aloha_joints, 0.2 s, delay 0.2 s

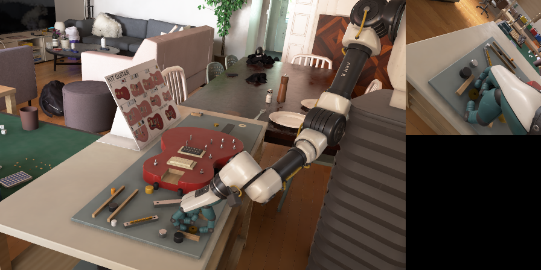R joints 23 0 55 -34 -56 62, 543 -300 5, 0 -1 -100, 67 -75 1, 19, tips 17 23 106, 17 71 107, 6 44 74, -10 40 66, -21 39 60. Torso joints 444. Base. Camera 1085 203 604, -67 -62 -40, -70 71 9
[0.393, -0.006, 0.958, -0.592, -0.970, 1.088, 0.20, 0.017, 0.023, 0.106, 0.017, 0.071, 0.107, 0.006, 0.044, 0.074, -0.010, 0.040, 0.066, -0.021, 0.039, 0.060, 0.444, 0.000, 0.000, 0.000]

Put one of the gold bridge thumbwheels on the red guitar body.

[0.397, -0.004, 0.952, -0.580, -0.971, 1.083, 0.13, 0.017, 0.028, 0.106, 0.017, 0.067, 0.108, 0.006, 0.044, 0.074, -0.010, 0.040, 0.066, -0.021, 0.040, 0.060, 0.444, 0.000, 0.000, 0.000]
